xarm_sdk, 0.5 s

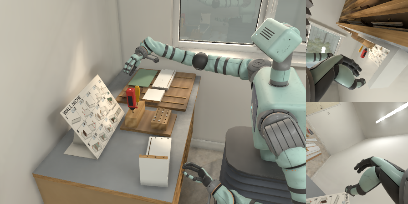R 664 -109 397, 36 56 -75, 3 79 61, 48, tips 13 9 104, 20 70 105, 5 70 105. L 337 177 113, 95 10 31, -11 99 0, 20, tips 12 -23 104, 20 -55 105, 6 -55 106. Base. Camera 268 936 912, 22 -82 -52, -97 -25 -2
right.set_servo_cartesian([664.2, -109.3, 397.4, 140.8, 15.5, 165.6])
right.set_gripper_position(509)
right.move_thumb(12.7, 8.9, 104.2)
right.move_index(20.3, 69.8, 105.4)
right.move_middle(5.4, 69.8, 105.0)
left.set_servo_cartesian([336.8, 177.0, 112.8, 0.5, 72.2, 6.6])
left.set_gripper_position(208)
left.move_thumb(12.4, -23.1, 104.1)
left.move_index(19.6, -55.4, 105.2)
left.move_middle(5.6, -55.5, 105.6)
base.move(0.0, 0.0, 0.0)

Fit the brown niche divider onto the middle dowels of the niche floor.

right.set_servo_cartesian([672.6, -116.6, 409.6, 139.4, 16.6, 166.5])
right.set_gripper_position(511)
right.move_thumb(12.8, 8.9, 104.2)
right.move_index(20.2, 69.4, 105.4)
right.move_middle(5.4, 69.4, 104.9)
left.set_servo_cartesian([336.9, 177.1, 112.7, 0.5, 72.2, 6.6])
left.set_gripper_position(209)
left.move_thumb(12.2, -23.0, 104.1)
left.move_index(19.6, -55.5, 105.2)
left.move_middle(5.6, -55.4, 105.9)
base.move(0.1, 0.0, 0.0)
